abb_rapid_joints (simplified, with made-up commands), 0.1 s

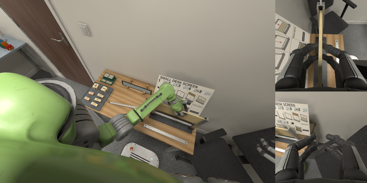R joints 72 -24 79 54 95 -125 61, 387 -520 1102, 74 20 -64, 26 -97 -1, 25, tips 19 -21 146, 18 21 146, -18 20 147, -18 -21 146. L joints -28 -14 59 54 63 -95 56, 453 -155 982, 3 -64 -77, -100 -2 -2, 2, tips 18 7 147, 18 -11 146, -18 -11 146, -18 8 146. Torso joints 829. Base. Camera 96 25 1662, 49 21 -85, 40 -92 0
T_ROB_R: MoveAbsJ [72.1,-23.9,79.2,54.4,95.2,-125.2,61.2], v10, fine, tool0;
T_ROB_R: g_MoveTo 25.4;
T_ROB_R: Set_thumb [18.5,-20.5,146.3];
T_ROB_R: Set_index [18.4,20.9,146.4];
T_ROB_R: Set_middle [-18.4,20.3,146.5];
T_ROB_R: Set_ring [-18.4,-20.6,146.1];
T_ROB_L: MoveAbsJ [-27.7,-13.9,59.5,54.2,62.7,-94.8,56.4], v10, fine, tool0;
T_ROB_L: g_MoveTo 2.3;
T_ROB_L: Set_thumb [18.3,7.0,146.5];
T_ROB_L: Set_index [18.4,-11.3,146.3];
T_ROB_L: Set_middle [-18.4,-10.6,146.1];
T_ROB_L: Set_ring [-18.4,7.8,145.6];
Set_torso [829.4];
Set_base [0.0,0.0,0.0];

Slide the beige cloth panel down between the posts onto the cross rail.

T_ROB_R: g_MoveTo 25.6;
T_ROB_R: Set_thumb [18.5,-19.9,146.3];
T_ROB_R: Set_index [18.4,20.3,146.7];
T_ROB_R: Set_middle [-18.4,20.2,146.6];
T_ROB_R: Set_ring [-18.4,-20.2,146.0];
T_ROB_L: MoveAbsJ [-27.6,-12.4,54.9,52.5,61.1,-89.6,51.5], v200, fine, tool0;
T_ROB_L: g_MoveTo 0.0;
T_ROB_L: Set_thumb [17.8,-17.2,132.5];
T_ROB_L: Set_index [18.4,25.1,123.1];
T_ROB_L: Set_middle [-18.4,25.4,122.2];
T_ROB_L: Set_ring [-18.4,-24.3,124.7];
